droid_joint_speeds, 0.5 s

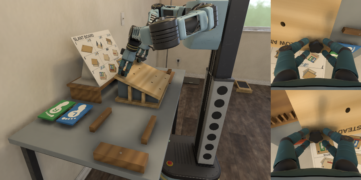R joints 99 42 -114 132 -118 77 -150, 396 -122 184, 34 -6 -94, 40 91 9, 33, tips 19 -24 131, 19 25 131, -19 25 131, -19 -24 131. L joints 76 57 -90 126 -121 75 161, 447 163 182, 33 -7 -94, 4 100 -6, 33, tips 18 24 131, 19 -25 131, -19 -25 131, -19 25 131. Torso joints 737. Base. Camera 249 1072 499, 13 -90 -42, -99 -15 0

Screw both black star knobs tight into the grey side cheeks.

[0.00, 0.00, 0.00, 0.00, 0.01, 0.00, 0.00, 0.74, 0.000, 0.010, 0.002, 0.000, -0.010, 0.000, 0.000, -0.011, 0.000, 0.000, 0.010, 0.000, 0.00, -0.01, -0.01, 0.00, -0.01, 0.00, 0.01, 0.73, 0.000, -0.005, 0.000, 0.000, 0.005, 0.000, 0.000, 0.011, -0.001, 0.000, -0.010, 0.000, 0.000, 0.000, 0.000, 0.000]
